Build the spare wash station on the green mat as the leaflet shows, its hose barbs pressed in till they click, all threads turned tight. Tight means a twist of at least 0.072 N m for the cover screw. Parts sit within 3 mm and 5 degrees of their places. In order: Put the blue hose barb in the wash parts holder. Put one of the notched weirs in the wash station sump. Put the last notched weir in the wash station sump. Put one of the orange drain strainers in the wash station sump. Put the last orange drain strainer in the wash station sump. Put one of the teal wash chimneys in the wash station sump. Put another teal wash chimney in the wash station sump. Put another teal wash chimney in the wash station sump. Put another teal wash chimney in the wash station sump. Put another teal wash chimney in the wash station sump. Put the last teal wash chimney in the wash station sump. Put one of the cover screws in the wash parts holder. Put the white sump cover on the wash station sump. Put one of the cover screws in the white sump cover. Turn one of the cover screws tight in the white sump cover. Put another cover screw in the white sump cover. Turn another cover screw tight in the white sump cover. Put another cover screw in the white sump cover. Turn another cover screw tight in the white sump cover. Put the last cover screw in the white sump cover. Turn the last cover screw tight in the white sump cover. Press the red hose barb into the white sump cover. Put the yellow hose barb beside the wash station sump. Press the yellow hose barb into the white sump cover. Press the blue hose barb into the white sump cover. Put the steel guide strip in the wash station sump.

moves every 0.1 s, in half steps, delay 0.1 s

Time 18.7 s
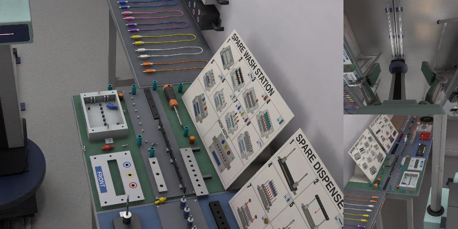C541 R373704446500600500403500475096e370654470

hold
B495500500
B482500500
B465499500
B453499500
B450500500
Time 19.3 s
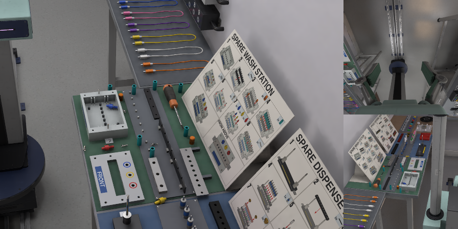C541 R371704455500600500403500475096e368654476

B456500500
B470499500
hold
hold
hold
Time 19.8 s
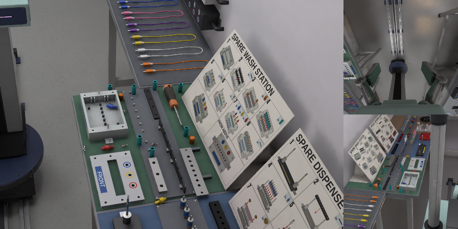C541 R366704471500600500403500475096e363654495

hold
hold
hold
hold
hold
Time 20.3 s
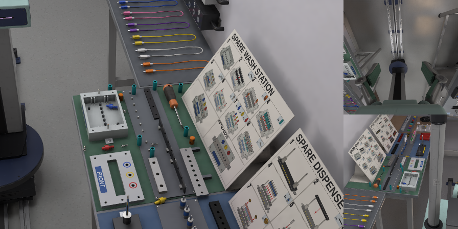C541 R366704470500600500403500475096e363654494

R513508513500496500460
R528516526500492500460
R554530551500484500460
R578540571500476500460
R594550589500472500460
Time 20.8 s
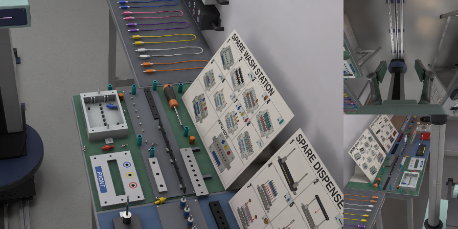C541 R371707475500600500405500470057e366655498

R603556597500468500469
R607560601500468500500
R607560601500468500500
R610558602500468500500
R608558600502468499500
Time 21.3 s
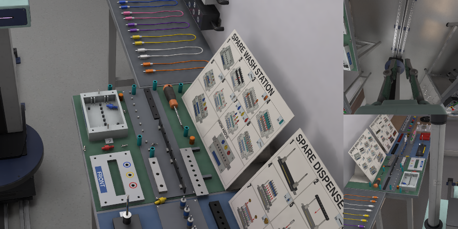C541 R392718495499600500414499450020e383666516

R610558602502466499500
R607558601502466499500
R607558601500466497500
R607560601500468497500
R607558601500468500500
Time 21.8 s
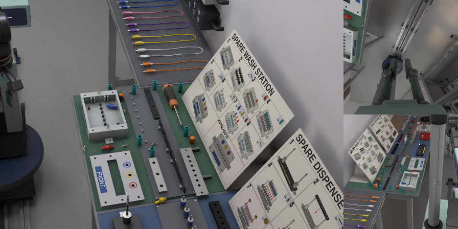C541 R414730515500600500428500431020e401676535

R608560603500468500500
R608558603500468500500
R607558601502468499500
R607558601502468499500
R608558600502468499500
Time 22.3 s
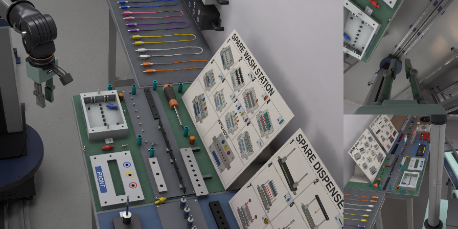C541 R436742536499600500445499417020e419686554

R610558602502466499500
R608558600500466497500
R607558601500466497500
R607558601502468499500
R606556600500468500500
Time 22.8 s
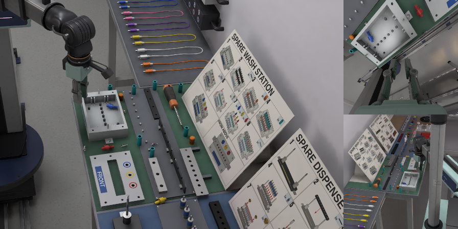C541 R458754556500600500466500406020e437696571

R601554594500470500500
R581544576502476499500
R559532555502482499500
R533518532
R515508516
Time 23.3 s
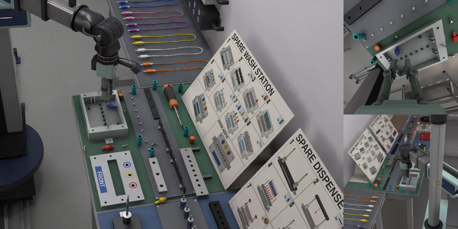C541 R475763572499600500483500401020e453705585

hold
hold
hold
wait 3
R504514502
R505528503
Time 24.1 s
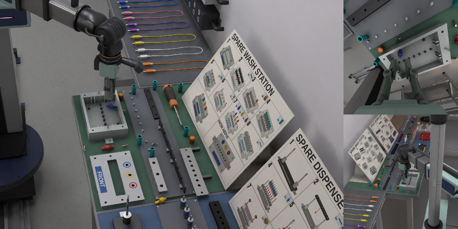C541 R476764574500600500484500401020e454705586

R505550503
R501564502
R500560500
R500546500
R500526500
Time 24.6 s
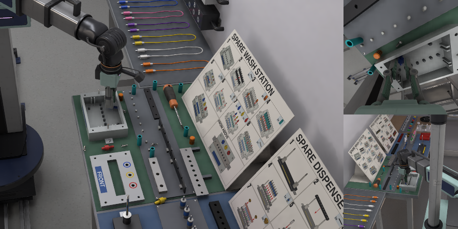C541 R476774574500600500484500401020e455713587

hold
hold
R500500500500500500488
hold
hold
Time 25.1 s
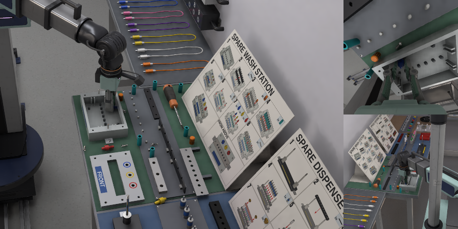C541 R476776574500600500484500401020e455716587

hold
hold
R500500500500500500494
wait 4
R500490500
R500476500
R502458499
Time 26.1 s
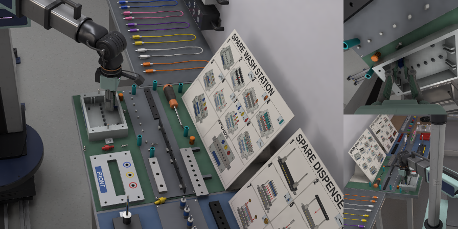C541 R476776574500600500484500401014e455716587

R506446498
R522448490
R542460479
R572478462
R598488450
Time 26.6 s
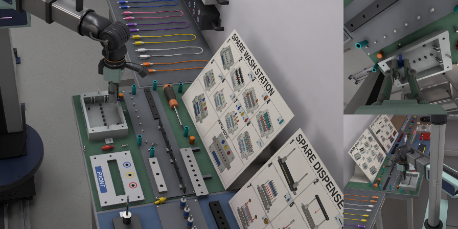C541 R480766572500600500484500401014e458708585

R616496440
R619502438
R606516446
R585534455
R554548472
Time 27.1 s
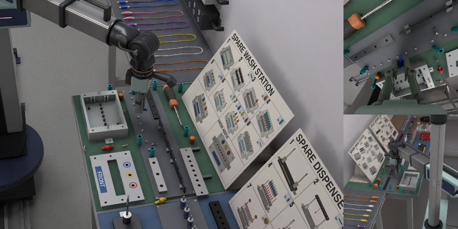C541 R502767561499600500484500401014e479708574

R530552483
R513538494
R504522499
hold
hold
